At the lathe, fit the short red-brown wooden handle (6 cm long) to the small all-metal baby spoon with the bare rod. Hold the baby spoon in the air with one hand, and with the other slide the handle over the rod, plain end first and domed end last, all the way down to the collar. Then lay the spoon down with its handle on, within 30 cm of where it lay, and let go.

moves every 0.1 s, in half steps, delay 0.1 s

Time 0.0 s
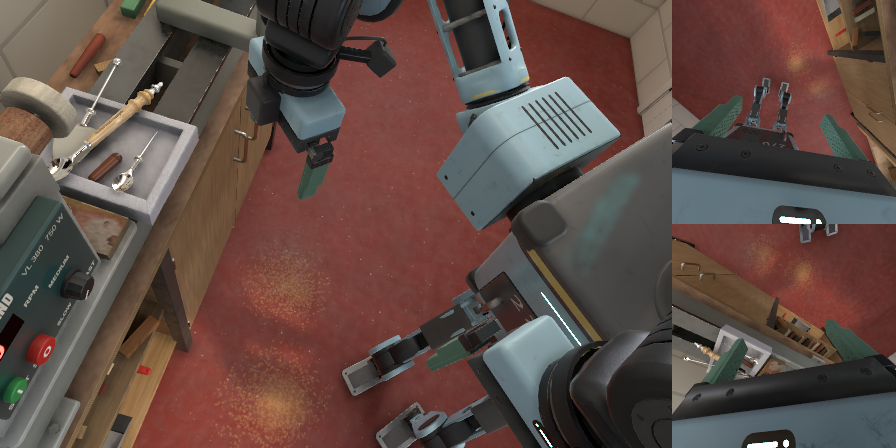C559 R507611334500600501552501414110e545567400 L551596258500600500447500585110e601560202

hold
R498502501500502500500 L495502503501498502500
R495504503499506498500 L487504505505498504500
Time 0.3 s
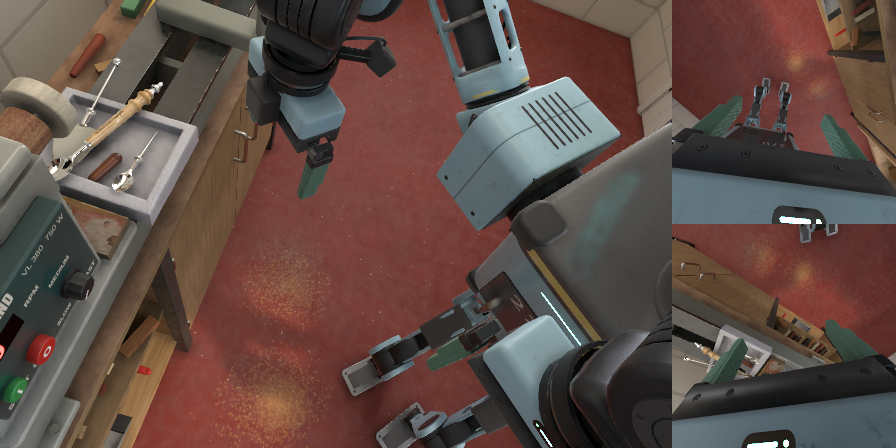C559 R507611334500600501551501414110e545567400 L551596259500600501447499585110e600560203

R491506505498512497500 L476510510509496507500
R489508509498518497500 L462514515512492509500
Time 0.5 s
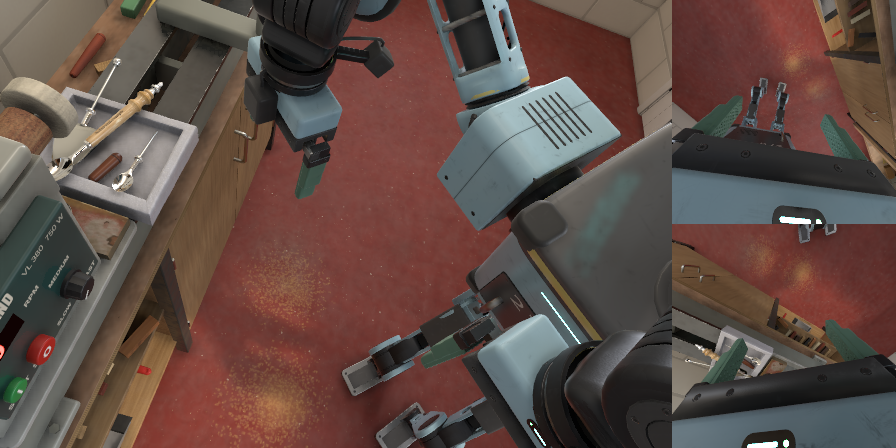C559 R506612334501600500549500413110e544567400 L549596259498600502446497584110e600560202

R484512512497524495500 L450520522517488513500
R479514515494530494500 L437524528522486517460
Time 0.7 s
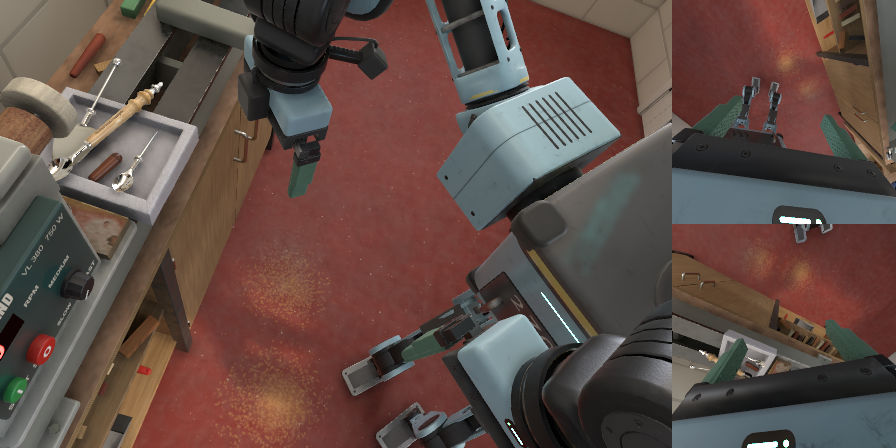C559 R505613335502600499542498409110e544568401 L545598261494600507443491582110e599562202

R477516516494534494500 L429526530525486518460
R475518517496536493500 L423526531526484520460
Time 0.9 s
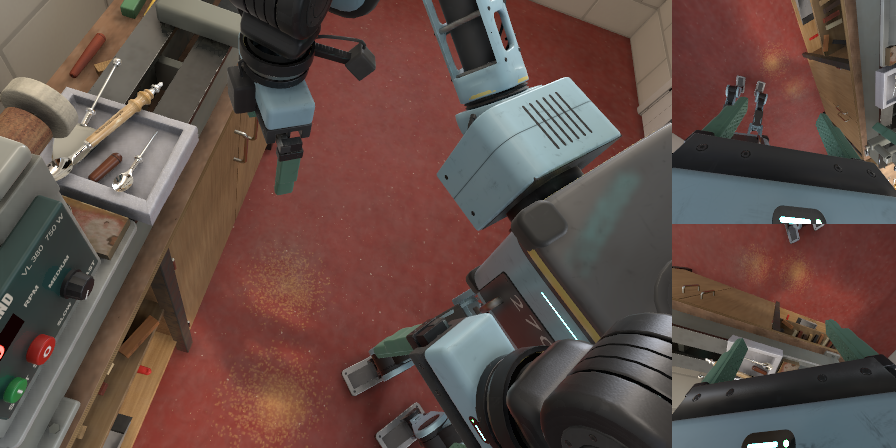C559 R502614337504600496531495405110e544569402 L538601264487598515440480578088e597564202

R473518518496536493500 L422526532528482523460e484524496
R473518518495536491460 L422526532528482523473
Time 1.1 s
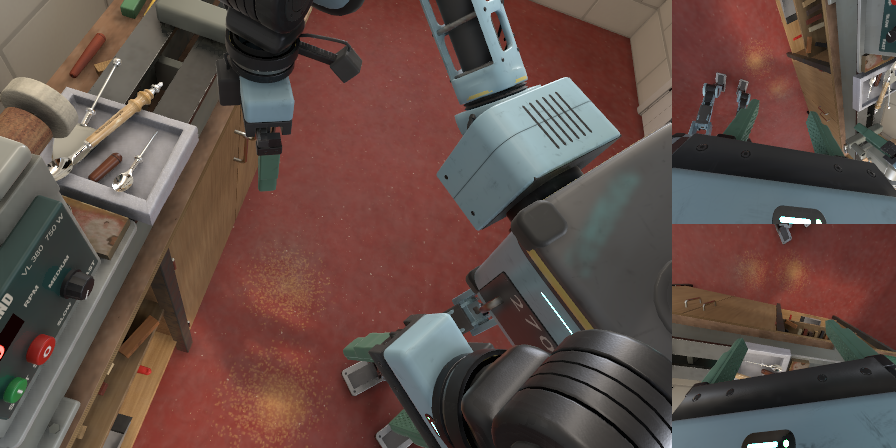C559 R500616339506600494517493402110e544571403 L529604268479595524437468571059e594568201

R473518518493538492460 L422526532528484523500
R472520516494538494460 L420526533529484522500
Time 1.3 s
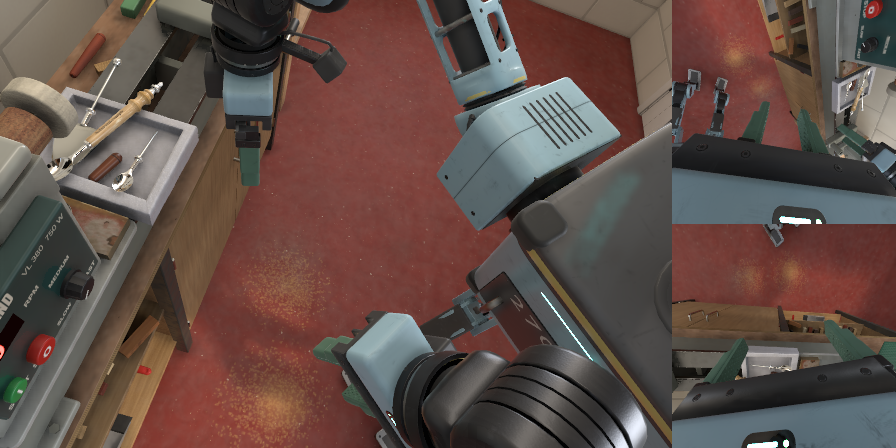C559 R497618341509599491503491400100e543572403 L521607271469590531436456563040e592570201

R472518516496536493460 L419526532529482522500
R473516518495536491460 L421524531527482521500
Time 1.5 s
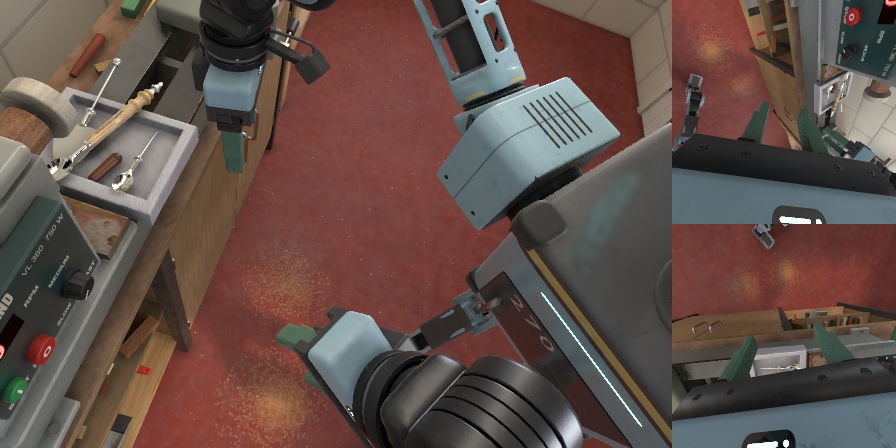C559 R494620343509599488489489401072e543574404 L512610275461583538436445554040e590575201

R473518518493538492470 L422524530527484521500
R472518519494538494500 L427522529527484521500
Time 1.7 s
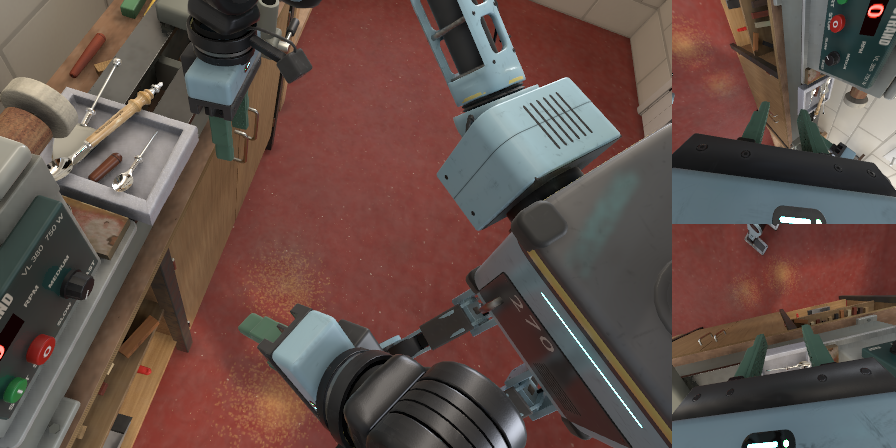C559 R491622345511598484475487404043e542575405 L504612278452576543438436544040e587579202

R471518517496538493500 L434520525523486519500
R472518516496538493500 L447516520519488517500
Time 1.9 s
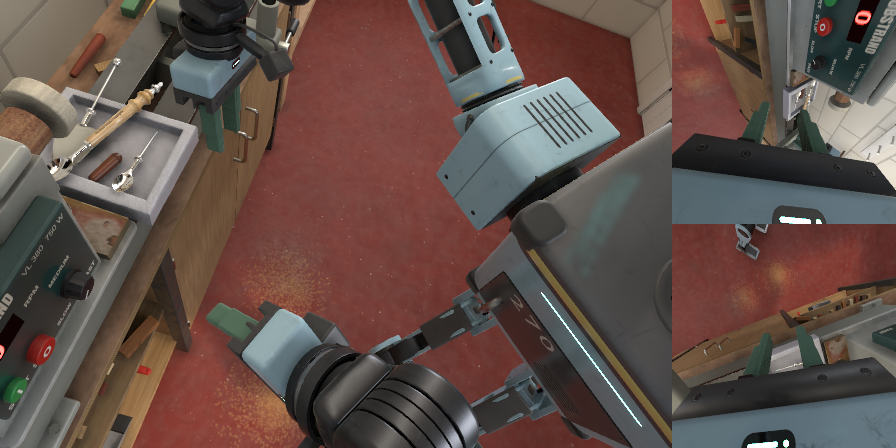C559 R488624347510598481461486409034e542577406 L496615281444568547440427534040e584583203

R472518516496536493500 L460510514514490512500
R473518518493536492500 L473508509510494508500
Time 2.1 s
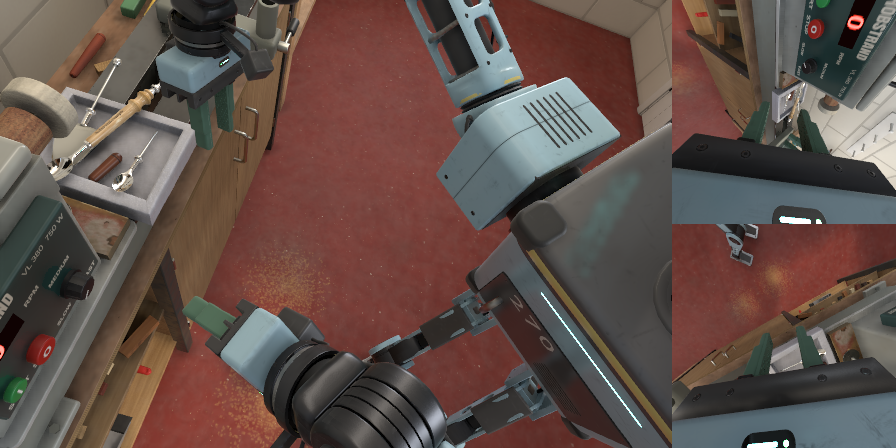C559 R485626349510597478448486416034e542578406 L491616283439562549443422527040e582586205

R472518519493538492500 L484504505506496506500e495500508
R471518517496538493500 L494502501504498502500
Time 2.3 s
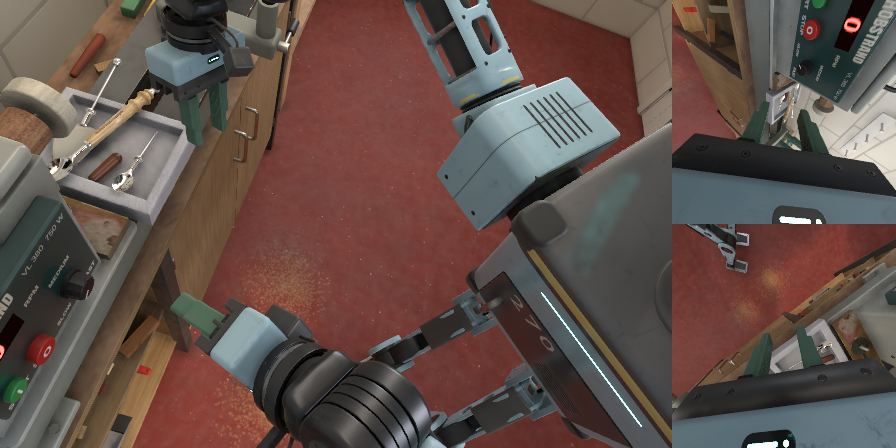C559 R482628351510596474437486424034e541580407 L488617284436559550445420524040e581587206

R472518516496536493500
R472518516495538491500
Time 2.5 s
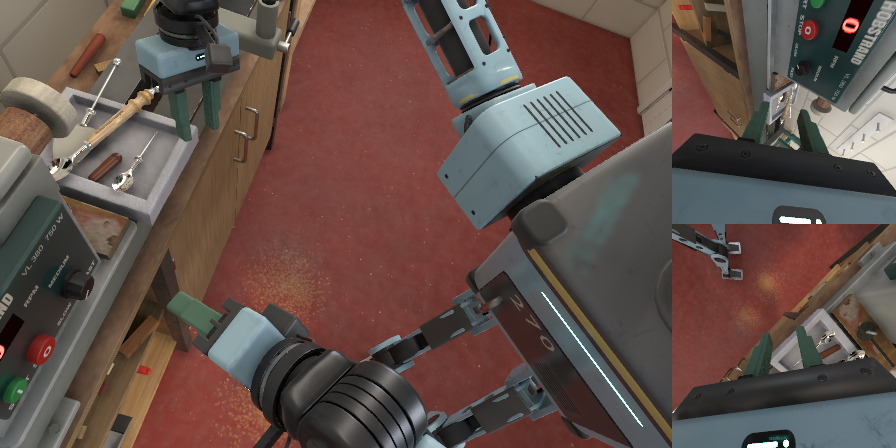C559 R479630353508595471426487434034e541581407 L488617284436558550445420523040e581587206

R469518518493538492500
R469518518494538494500
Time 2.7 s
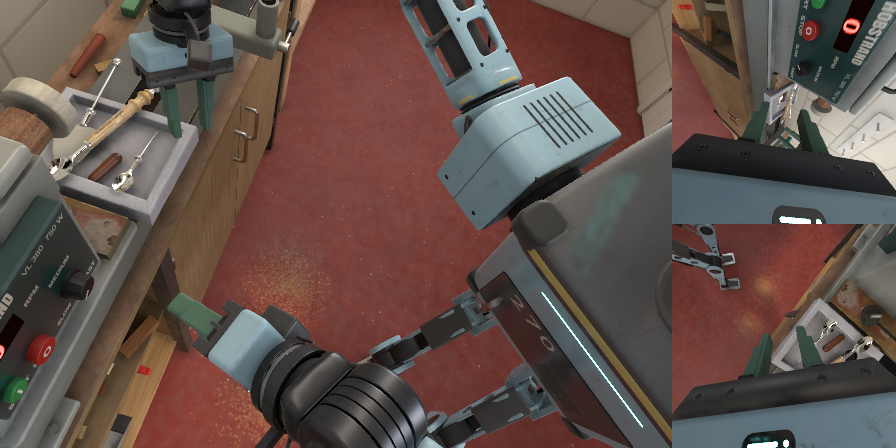C559 R476632355507594468417488446034e541582407 L488617284436558550445420523040e581587206

R472520519496538493500
R471518517496536493500
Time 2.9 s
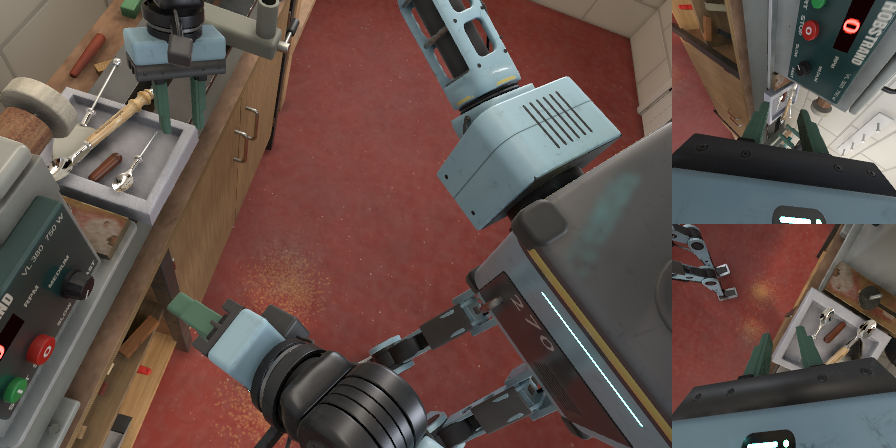C559 R472634357504594465410489458034e540583408 L488617284436558550445420523040e581587206

R471518517495536491500
R469518518493538492500
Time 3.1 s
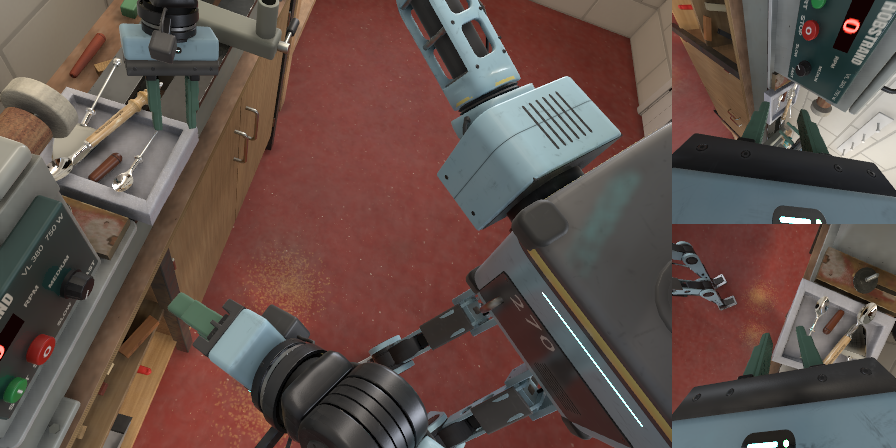C559 R469636359502593463405491471034e540584408 L488617284436558550445420523040e581587206

R470518520494538494500
R472518519496538493500
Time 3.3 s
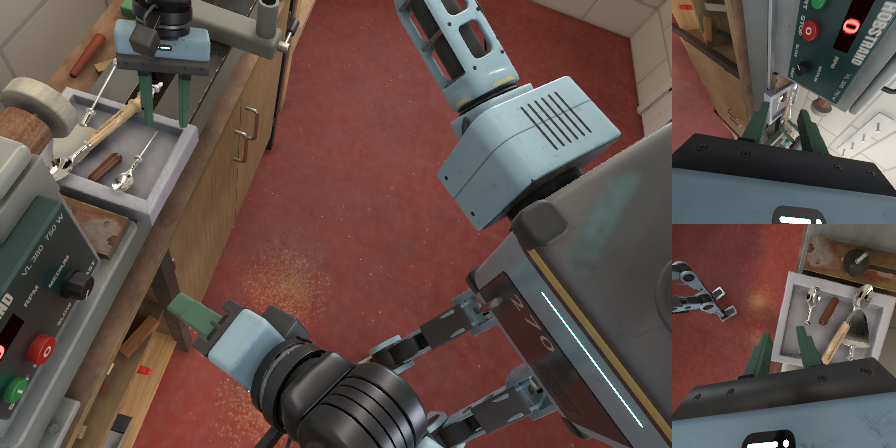C559 R466638361499592461401493485034e539585408 L488617284436558550445420523040e581587206

R471518517496536493500
R472516516496534493500
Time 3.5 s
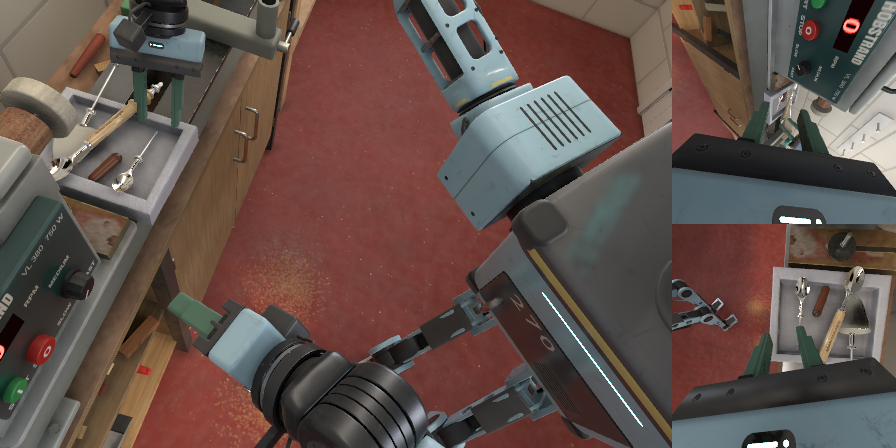C559 R463640363496591460400496500034e539586408 L488617284436558550445420523040e581587206

R476516514495528496500
R481516511495522496500e495500496
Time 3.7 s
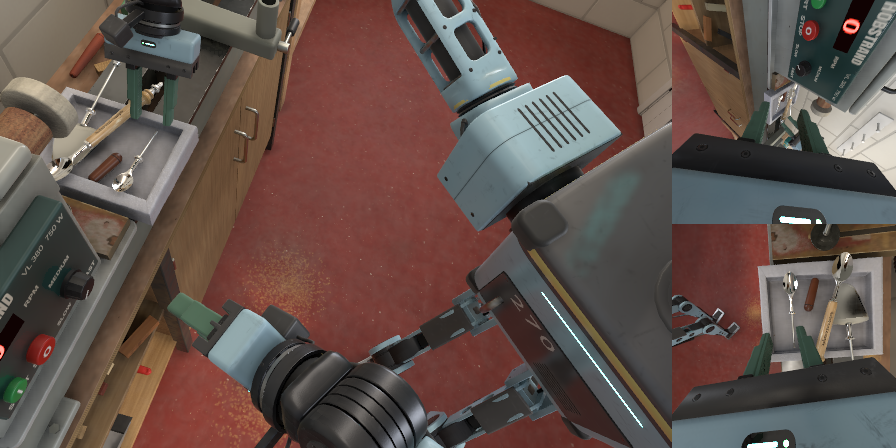C559 R460642364493591459401498512034e538586408 L488617284436558550445420523040e581587206

R488516503498516497500
R492516495
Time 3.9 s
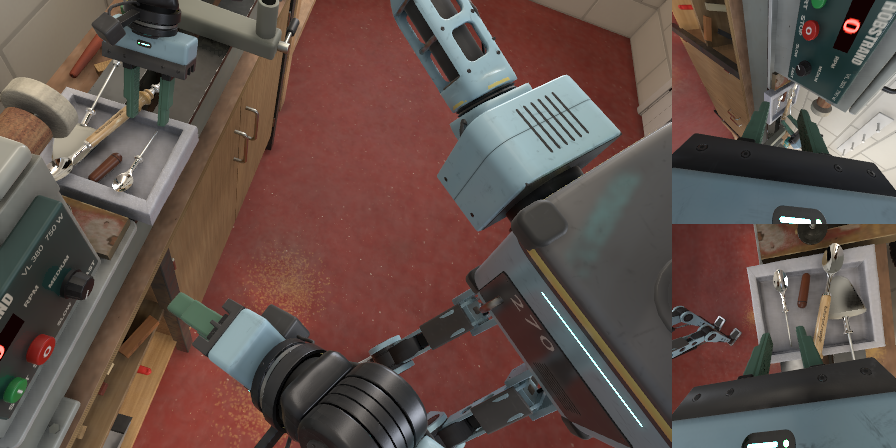C559 R458644365491590458402500520034e537586407 L488617284436558550445420523040e581587206

R497514495500502500500
hold
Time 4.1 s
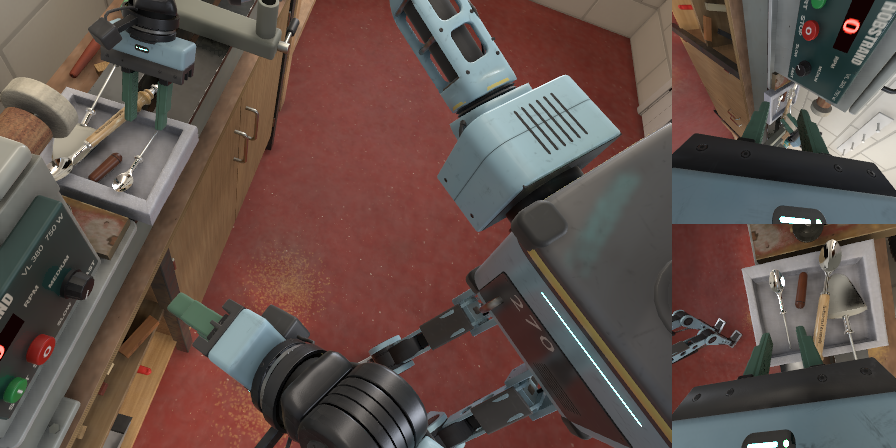C559 R458646365491590458402500521034e537587407 L488617284436558550445420523040e581587206

hold
hold
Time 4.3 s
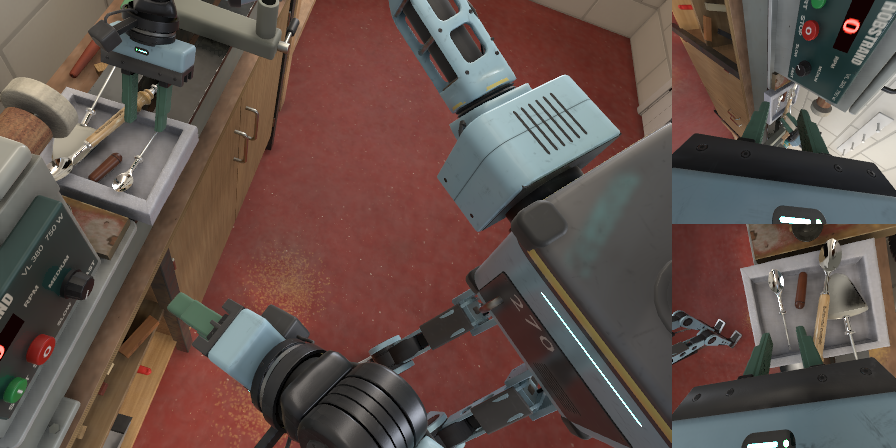C559 R458646365491590458402500521034e537587407 L488617284436558550445420523040e581587206

L500500500
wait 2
R498508497503500501484
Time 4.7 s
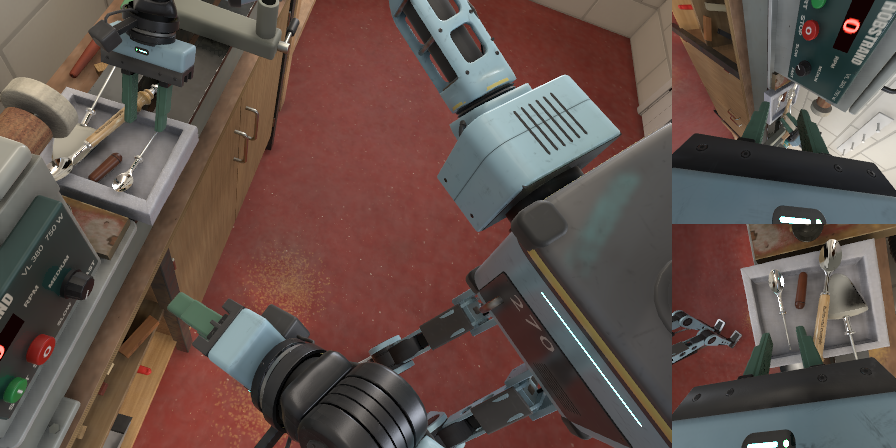C559 R458646365491590458402500521034e537587407 L488617284436558550445420523040e581587206

R498518492506502499500
R497530488508502498500
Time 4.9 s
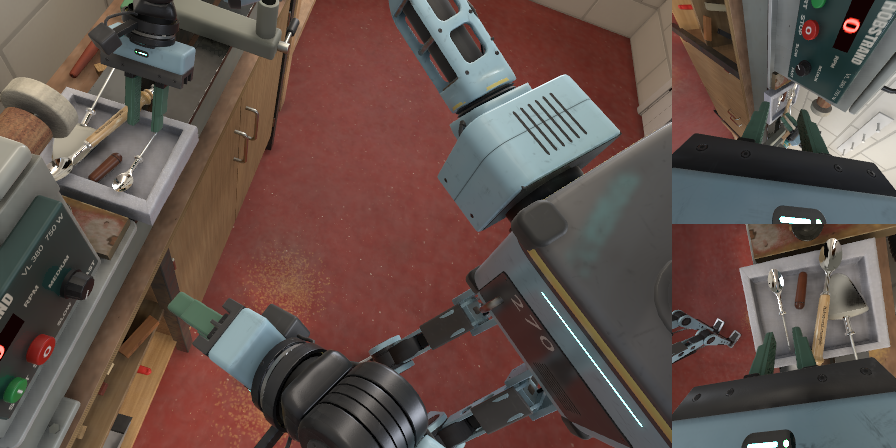C559 R458647364491591459402500521019e537587407 L488617284436558550445420523040e581587206

R496538486508502498500
R495536487506502499500
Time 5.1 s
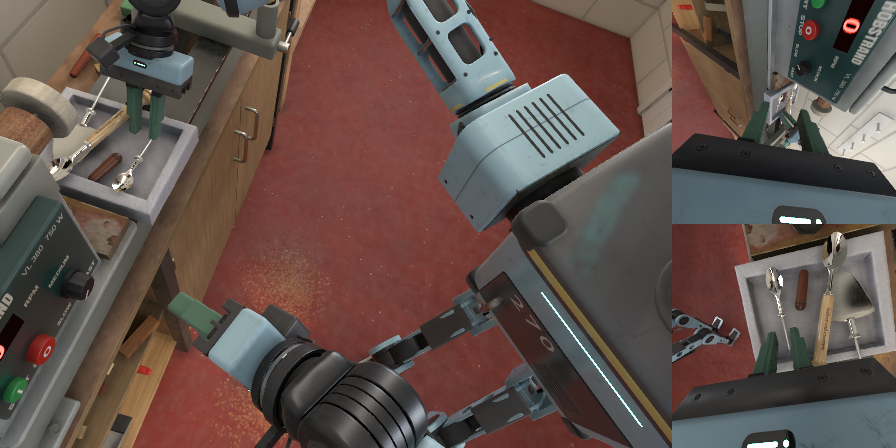C559 R457651363492592462402500522018e535586405 L488617284436558550445420523040e581587206

R496528489
R498522492
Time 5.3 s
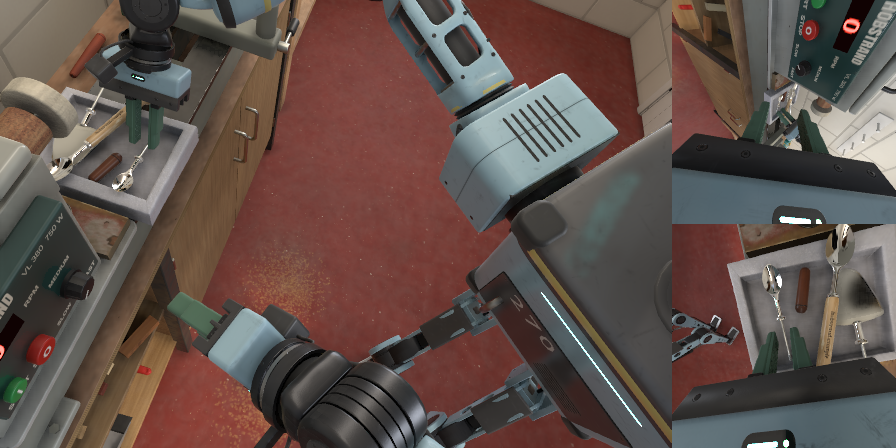C559 R457654361492593464403500523018e534586403 L488617284436558550445420523040e581587206

R499516494
R501508497 L504500502
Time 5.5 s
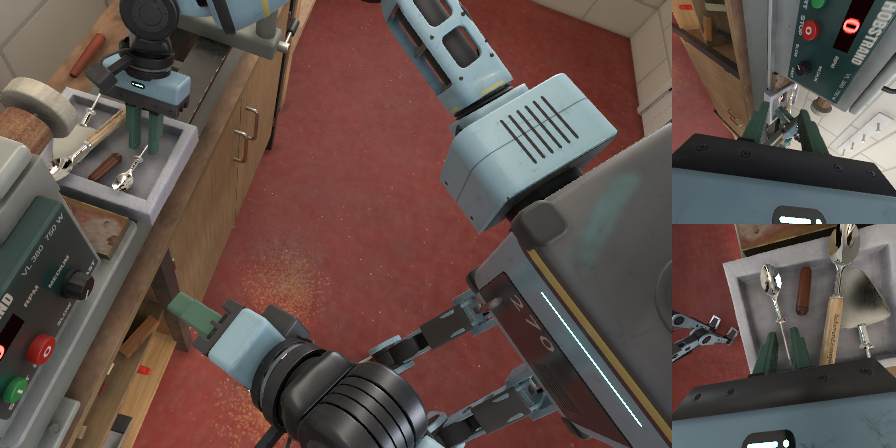C559 R456657361492593464403500523018e533587403 L488617284436558550445420523040e581587206

R500504500500500500482 L509500507499498498500
R500500500 L513500511500498496500
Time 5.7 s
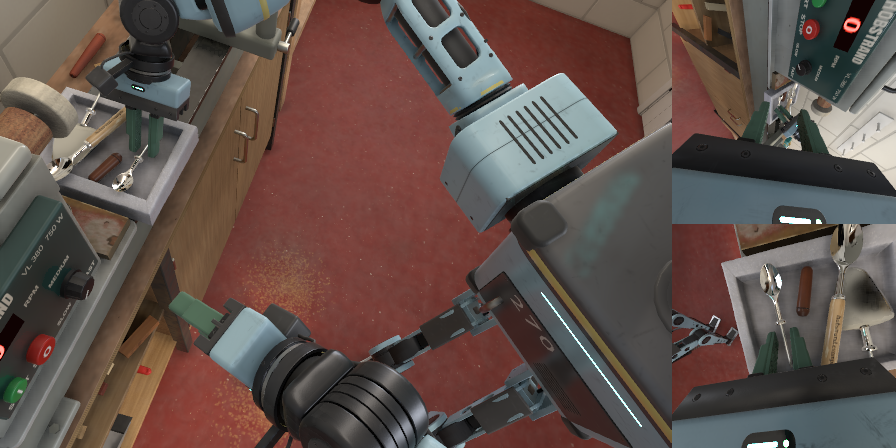C559 R457657360492593464403500523018e533587403 L488617284436558550445420523040e581587206

L517500513500498496500
L511500507
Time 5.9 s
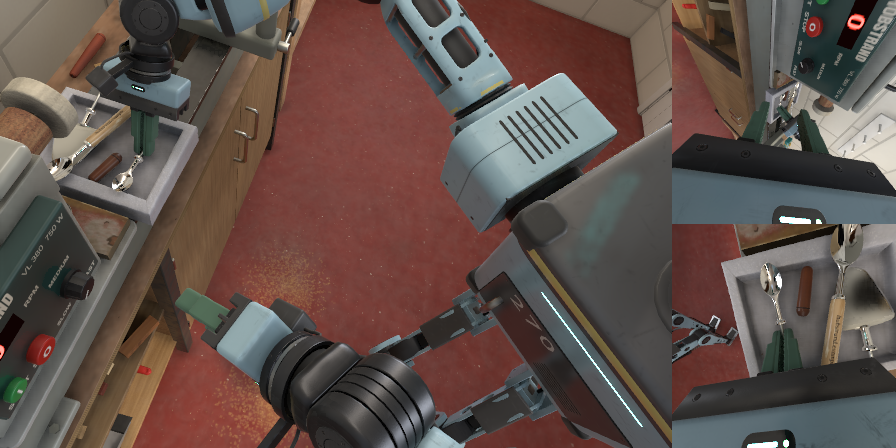C559 R457657360492593464403500523003e532587403 L490617286436559549443421522040e582585206

hold
hold
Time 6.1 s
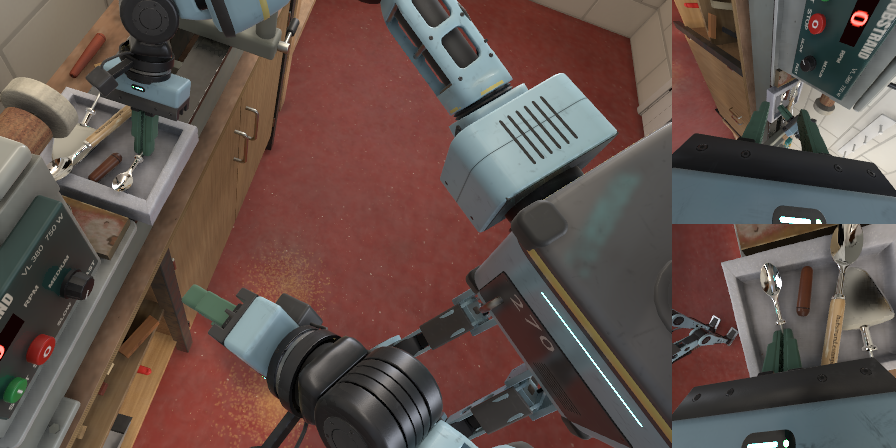C559 R457657360492593464403500523002e532587403 L491617286436560549443421522040e582584207

hold
hold
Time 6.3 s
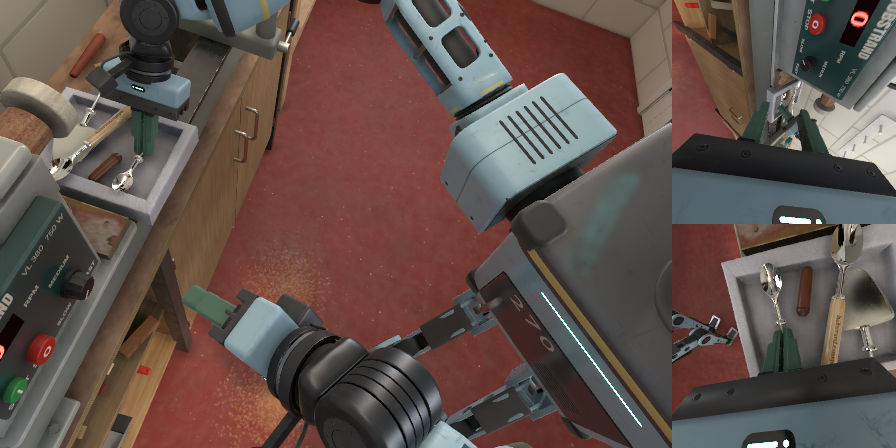C559 R456657360492593464403500523002e532587403 L491617286436560549443421522040e582584207

hold
R501492502 L505498504499498498500
R501480502 L509498507
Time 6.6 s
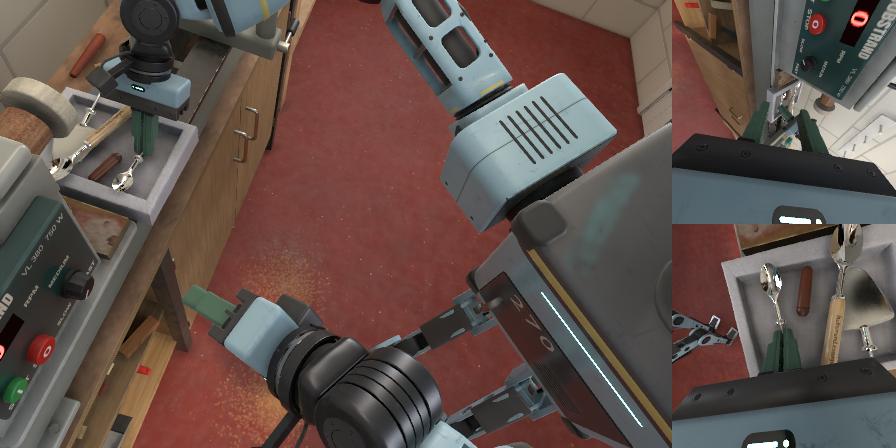C559 R457657360492593464403500523002e532587403 L491617286436560548443421522040e582584207

R504466502
R509454499
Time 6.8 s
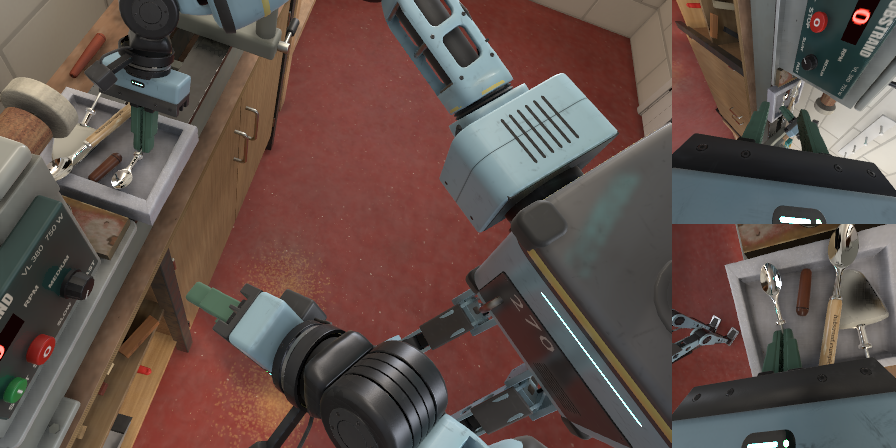C559 R457654361492593464403500523002e533587403 L492617287436561548442422522040e582583207

R527450482500498500500
R546450464501496497500
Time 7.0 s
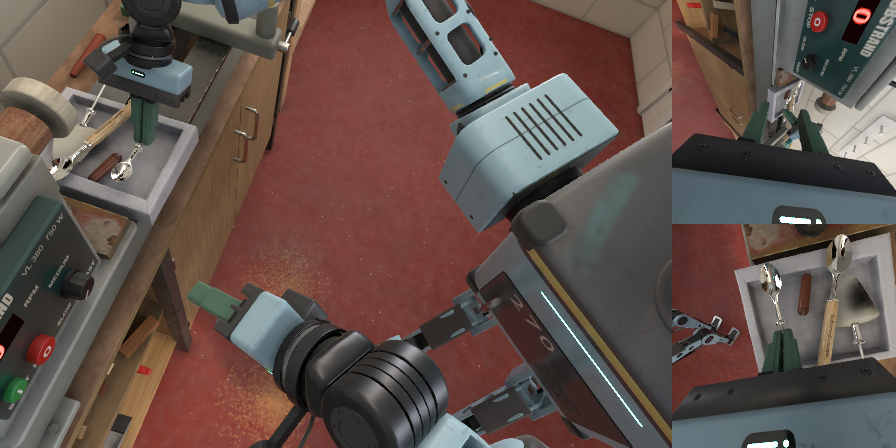C559 R458649360491593464403500523002e534585404 L492617287436560548442422522040e582583207

R562452447498496497500e531462505
R570454438498496497500
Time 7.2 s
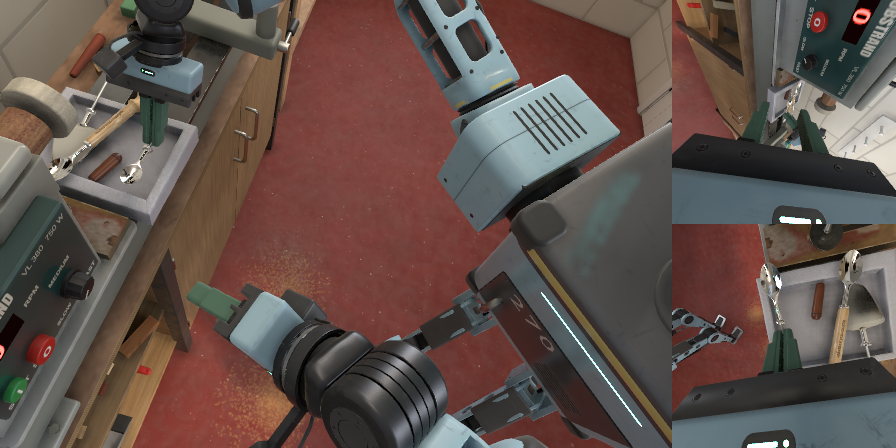C559 R464644355493593464402501521002e537582405 L492617287436560548442422522040e582583207

R571458431498494497500
R564458423498494497500
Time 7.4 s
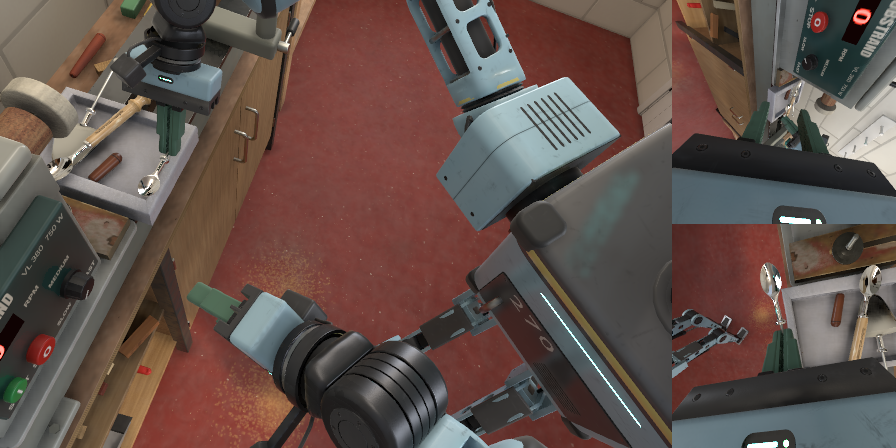C559 R473638346494593463402502519002e542575405 L492617287436560548442422522040e582583207

R554462415498496497500
R544466409498498497500
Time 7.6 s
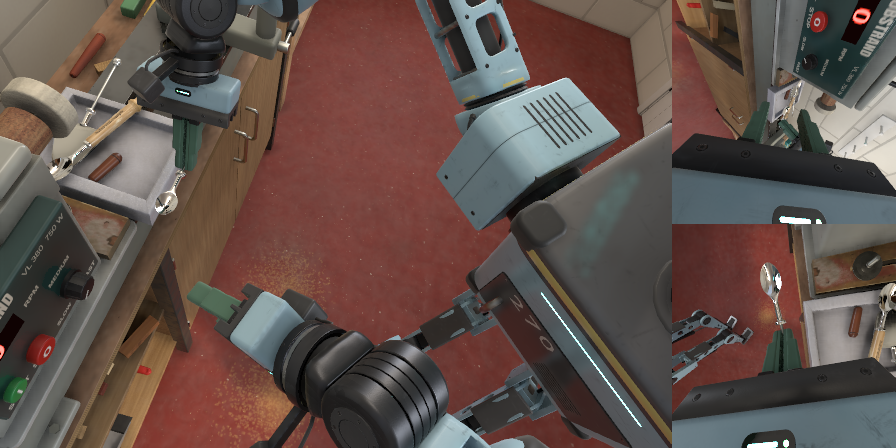C559 R478635340496593463402503518002e543573404 L492617287436560548442422522040e582583207

R534472404498498497500
R525474401498496497500
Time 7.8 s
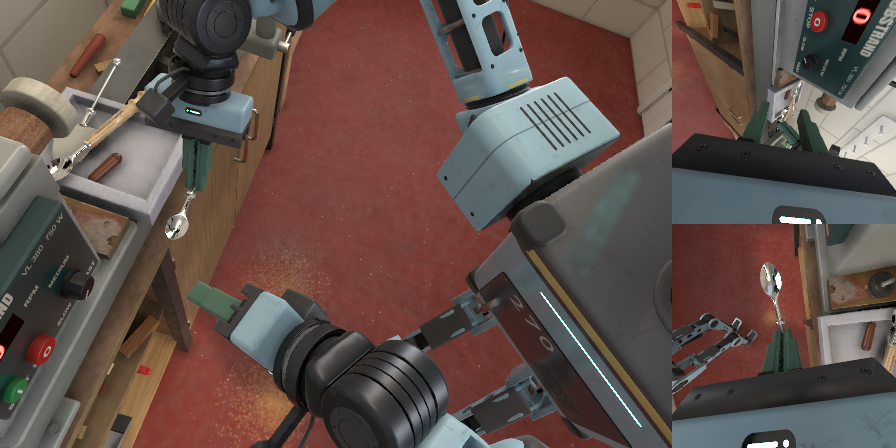C559 R482631329497593462402504517002e543569400 L492617287436561548442422522040e582583207

R521476402
R517478406497498499500 L500500500502500499500
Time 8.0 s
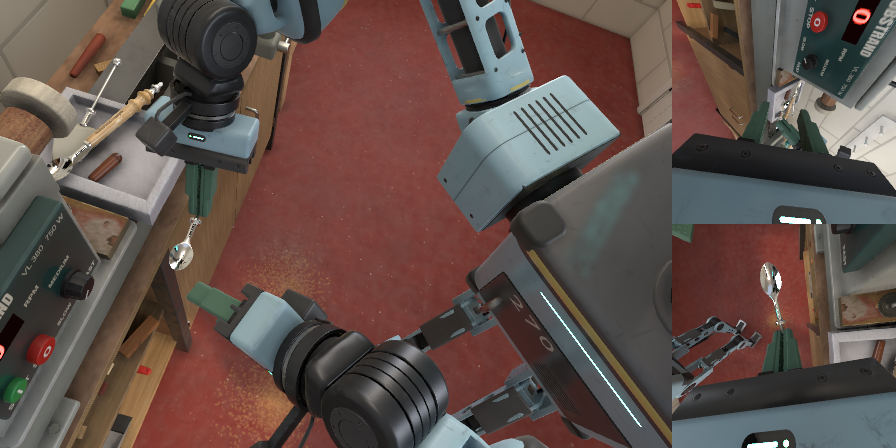C559 R485629319499593462401505516002e540565395 L492617287436561548442422522040e582583207

R514480422e477486458
R510484438497498499500
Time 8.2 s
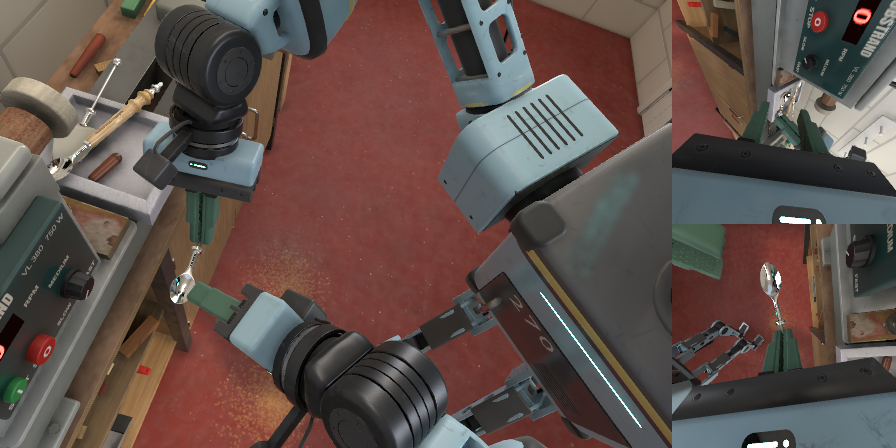C559 R487626309499592462401505515002e538561388 L492617287437561548442422521040e582584207

R507490456
R504494472e489500486
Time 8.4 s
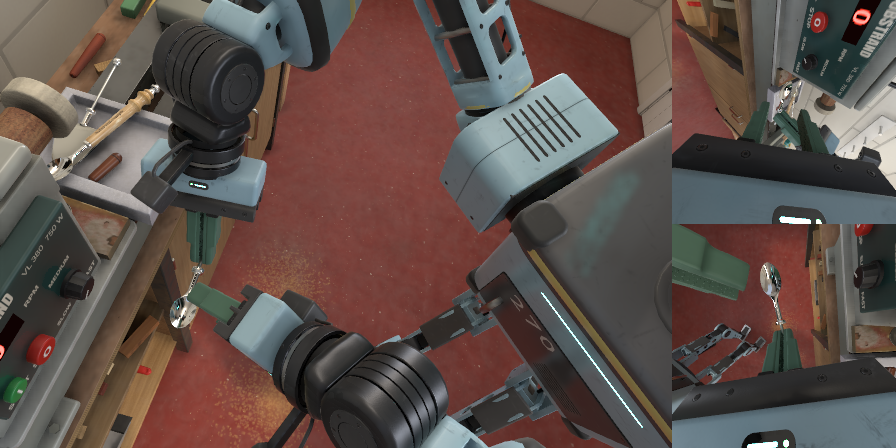C559 R488625303500592461401505514002e536560384 L492617287437560548442422521040e582583207

R504496486
hold
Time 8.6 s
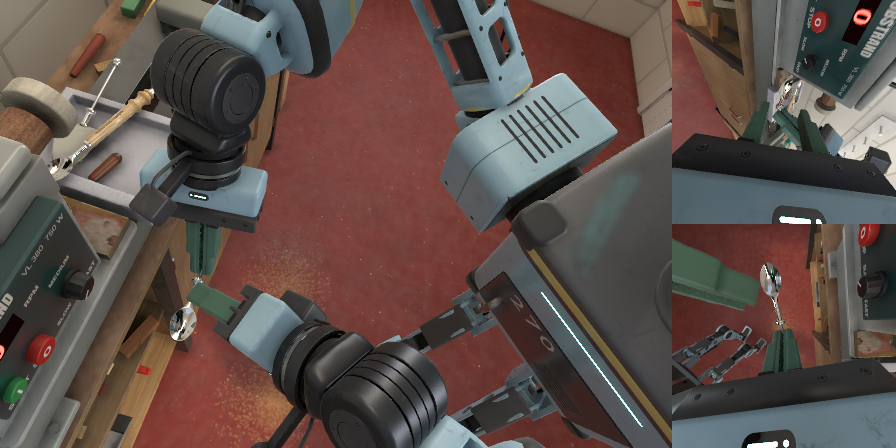C559 R488624300500592461401506514002e535560382 L492617287437560548442422521040e582583207

R500500500
hold
hold
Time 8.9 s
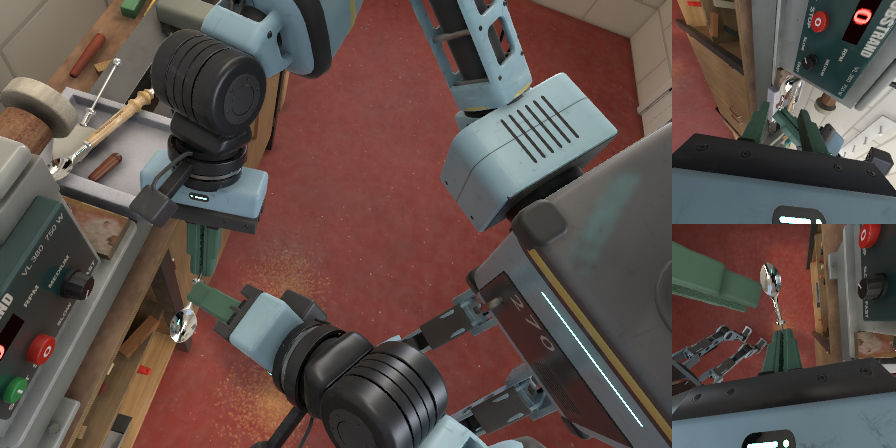C559 R488624300499592461401506514002e535560382 L492617287437560548442422521040e582583207

L497506502500500500480
L491512505
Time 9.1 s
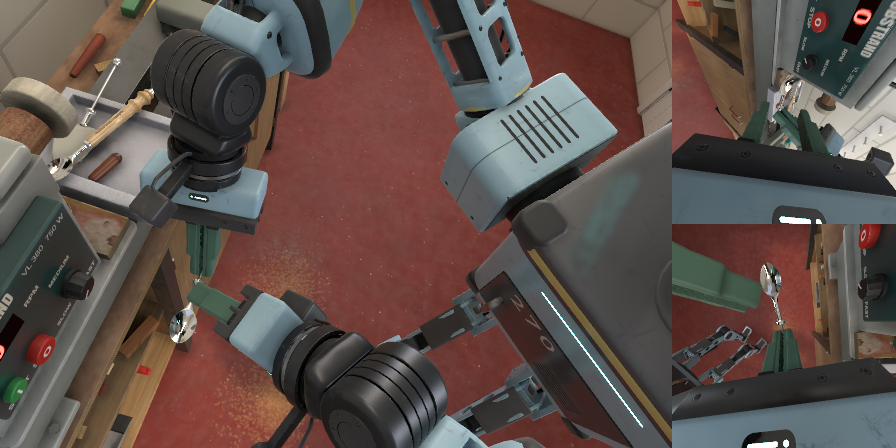C559 R488624300499592461401506514002e535560382 L492617287437560548442422521038e582583207

L482522508
L477528511498498501500
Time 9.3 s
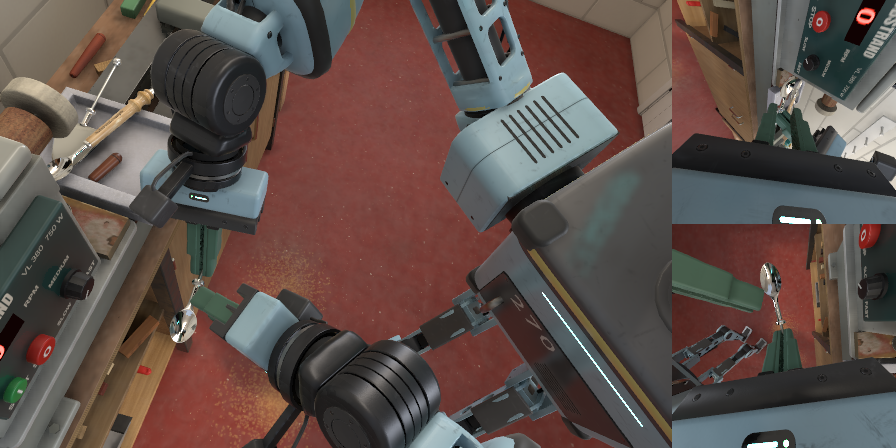C559 R488624300499592461401505514002e535560382 L490620288437561548442422521020e581585209

L478526513
L482520513
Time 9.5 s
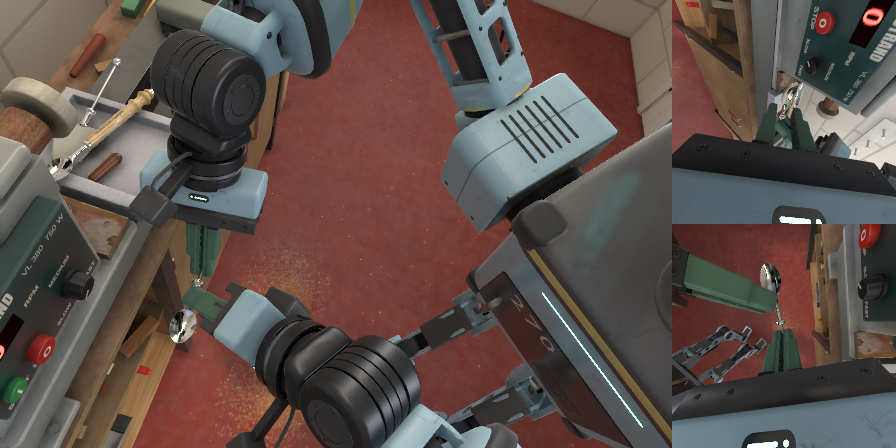C559 R488624300499592461401506514002e535560382 L488622289436561547442422522020e580586210

L486514511
L490510506
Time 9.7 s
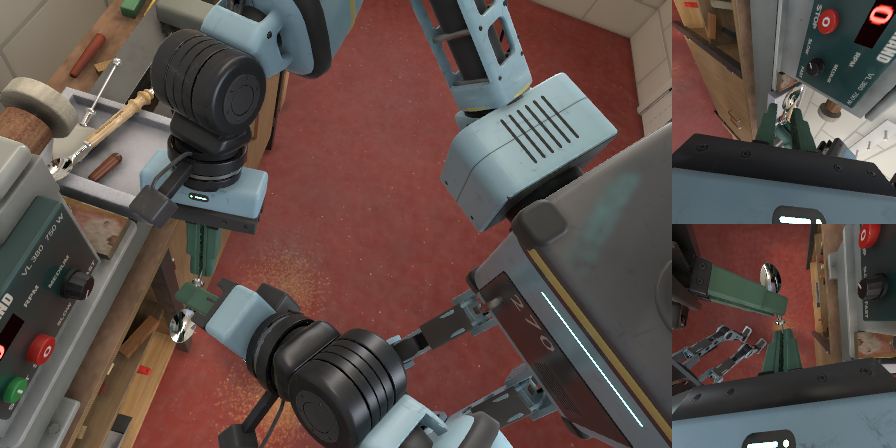C559 R488624300499592461401505514002e535560382 L486624291436561547442422522020e579588212

L495504503
hold
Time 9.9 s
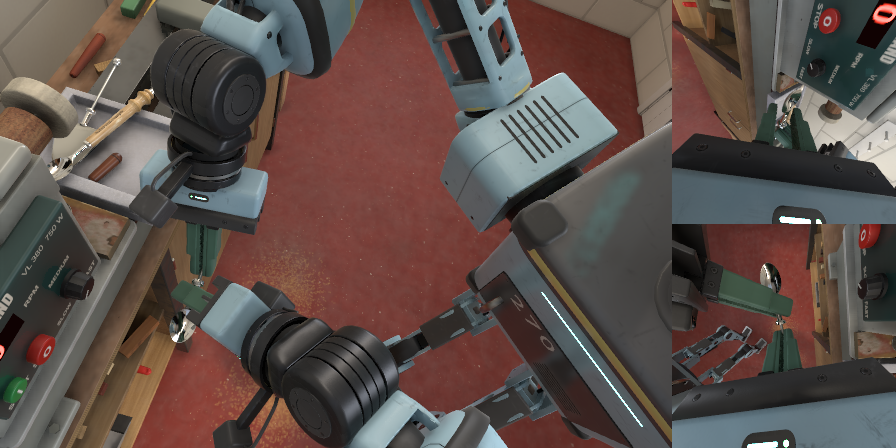C559 R488624300499592461401506514002e535560382 L485625291436561547442422522020e578589214

L500500500
L500500500500500500480
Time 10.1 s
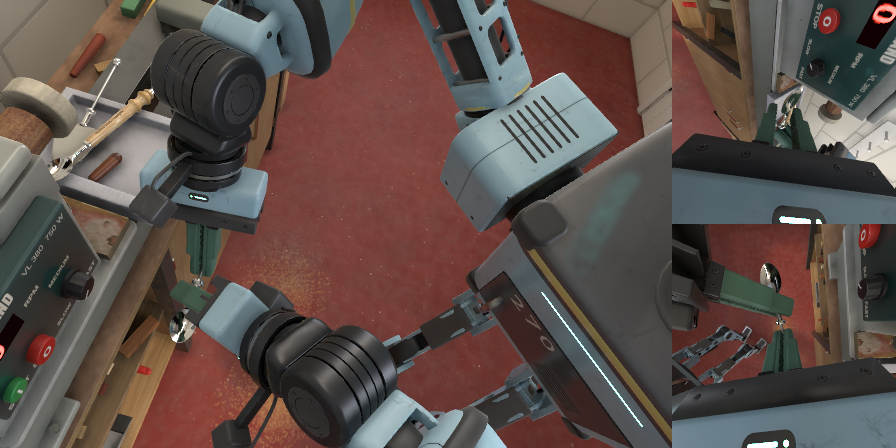C559 R488624300499592461401506514002e535560382 L485625291436561547442422522020e578589214

hold
hold
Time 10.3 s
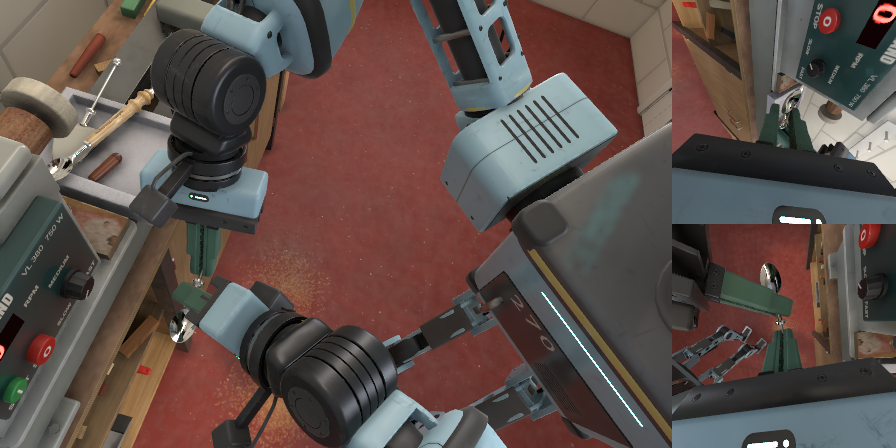C559 R488624300500592461401506514002e535560382 L485625291436560547442422522008e578589214

hold
hold
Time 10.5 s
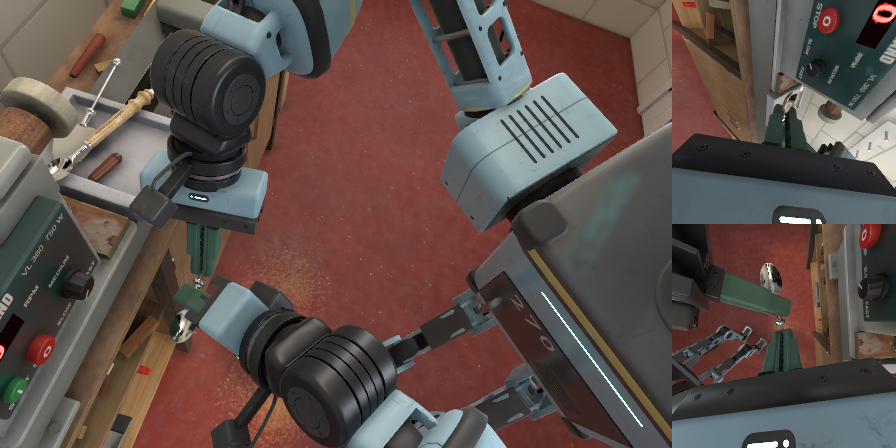C559 R488624300500592461401506514002e534560382 L485625291436561547442422522005e578589214

hold
R500500500500500500522
